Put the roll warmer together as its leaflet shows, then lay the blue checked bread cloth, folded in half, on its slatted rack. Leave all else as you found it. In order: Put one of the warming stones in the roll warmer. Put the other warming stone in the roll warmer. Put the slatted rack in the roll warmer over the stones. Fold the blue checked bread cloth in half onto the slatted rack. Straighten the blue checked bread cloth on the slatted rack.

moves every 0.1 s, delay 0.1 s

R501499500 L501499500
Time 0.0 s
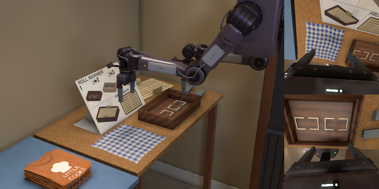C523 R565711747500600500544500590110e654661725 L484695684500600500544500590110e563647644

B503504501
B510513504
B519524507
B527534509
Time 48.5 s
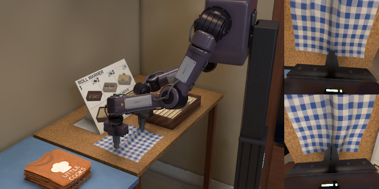C523 R502742688500600500416500555002e584657710 L473742642500600500584500446000e534654594

hold
hold
hold
L501499500500500500540
L501499500500500500540
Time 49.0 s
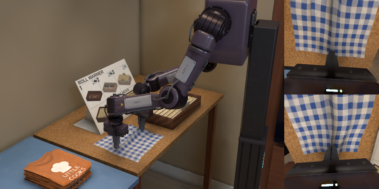C523 R502742688500600500416500555002e584657710 L473742642500600500584500446000e534654594

L501500501500500500540
L501500501500500500540
L501499501500500501540
L502499500500500501531
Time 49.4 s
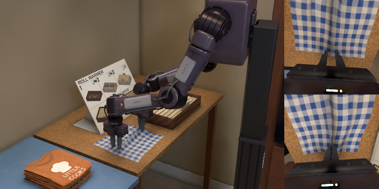C523 R502742688500600500416500555002e584657710 L472742642500600501584500446032e534654594

hold
hold
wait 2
L501501501
L501506500
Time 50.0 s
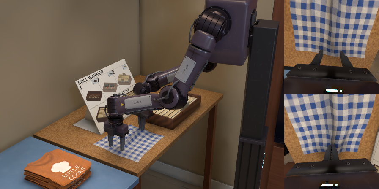C523 R502742688500600500416500555002e584657710 L473742642500600501584500446056e535654593

L501509500
L501509500
L501506501
L501504500
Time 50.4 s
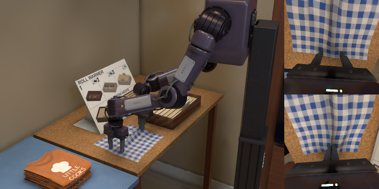C523 R502742688500600500416500555002e584657710 L473745642500600500584500446056e533653594

hold
L502501500500500500495
hold
L502501501500500500495
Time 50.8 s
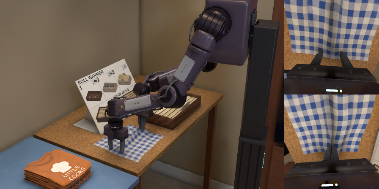C523 R502742688500600500416500555002e584657710 L473747642500600500584500446056e533653595

hold
L502501500500500500495
hold
L502501500500500500495
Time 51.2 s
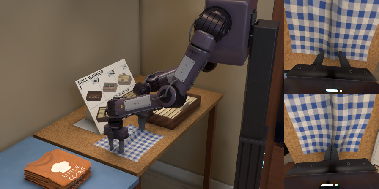C523 R502742688500600500416500555002e583657710 L472747642500600500584500446047e533653595

hold
L502501500500500500495
hold
L502501500500501500495
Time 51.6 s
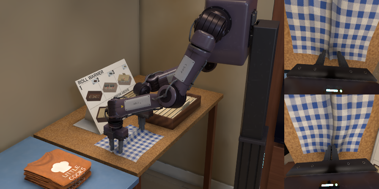C523 R502742688500600500416500555002e583657710 L472747642500600500584500446038e533653595

hold
L502501500500500500495
hold
L502501500500500500495
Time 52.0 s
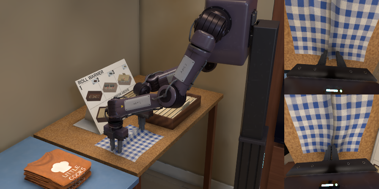C523 R502742688500600500416500555002e583657710 L472747642500600500584500445029e533653595

hold
L502501500500500500495
hold
L502501500500500500495
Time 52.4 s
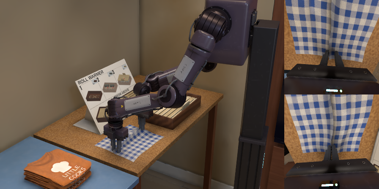C523 R502742688500600500416500555002e583657710 L472747642500600500584500445020e533653595

hold
L502501500500500500495
hold
L502501500500500500497
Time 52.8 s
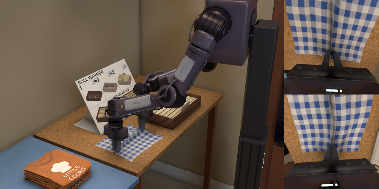C523 R502742688500600500416500555002e583657710 L472747642500600500584500445012e533653595

hold
L502501499500500499497
hold
L502501499500500500497
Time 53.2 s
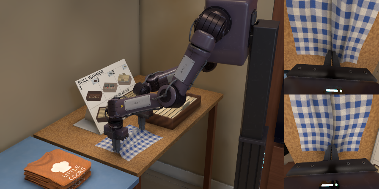C523 R502742688500600500416500555002e583657710 L472747643500600500584500445003e533653595

hold
L502500498
L502497498500500500504
L502493499
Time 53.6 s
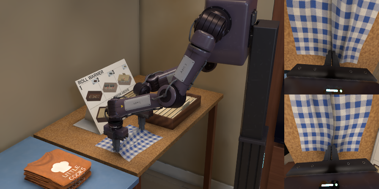C523 R502742688500600500416500555002e583657710 L472747643500600500584500445002e533653595

L502489499
L501486500
L501490500
hold
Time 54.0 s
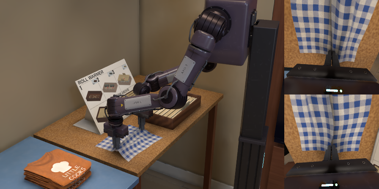C523 R502742688500600500416500555002e584657710 L473743642500600500584500446002e534654594

hold
hold
hold
hold
R501488500 L502488501
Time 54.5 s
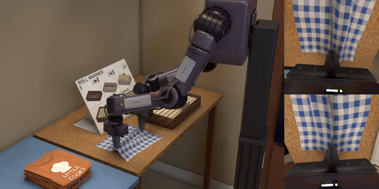C523 R502742688500600500416500555002e584657710 L473742642500600500584500446002e534654594

R500477500500500501500 L501476502500500501500e506503502
R498467502502500503500 L498466503502500503500
R495460505504500505500 L495460505504500505500
R492456506505500508500 L492456506505500508500
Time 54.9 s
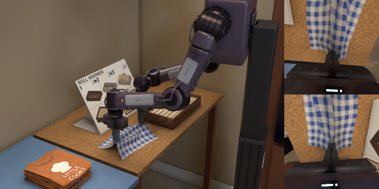C523 R501731688496600502417496555002e587658710 L472730643497600503584504446002e537655593

R490455508506500509500 L490454508505500509500
R489454508506500509500 L490454509506500509500
R489454508506500509500 L490454509506500509500e509505515
R490455508506500509500 L490455508506500509500e515507525
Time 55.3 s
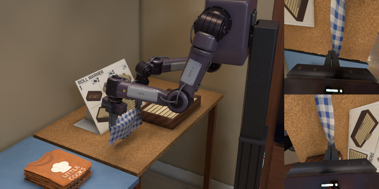C523 R496711691483598511418480554002e590659714 L467710646483598511582521447002e541657594

R491459507506500509500 L491458508505500509500e517506530
R493467506505500507500 L494466506504500507500e513503526
R496477504503500504500 L496476504503500505500e507501517
R498488502502500502500 L498487502e502500507
